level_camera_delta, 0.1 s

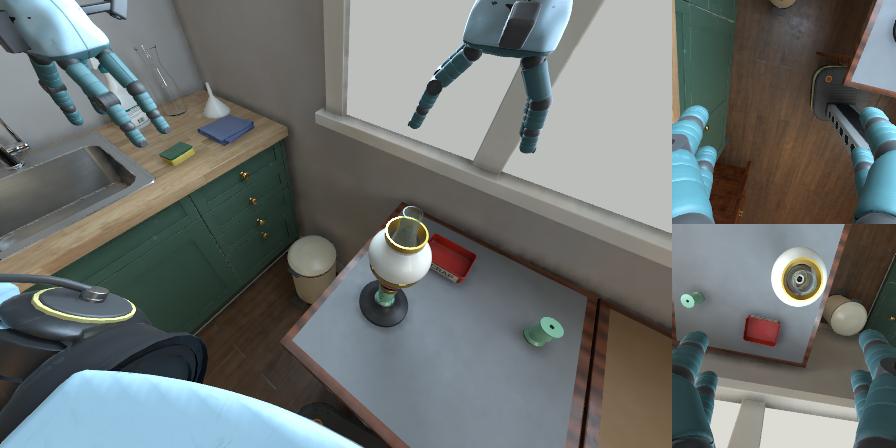R 171 161 307, 0 100 -1, -90 0 43, 112, tips 19 -66 131, 19 66 131, -19 66 131, -19 -66 131. L -305 174 340, 0 100 0, 90 0 -43, 112, tips 19 66 131, 19 -66 131, -19 -66 131, -19 66 131. Base. Head 26 49. Camera 635, 0 76 65, 100 0 0

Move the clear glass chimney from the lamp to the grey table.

R499499499500500500500 L499500499500500500500 B517501542
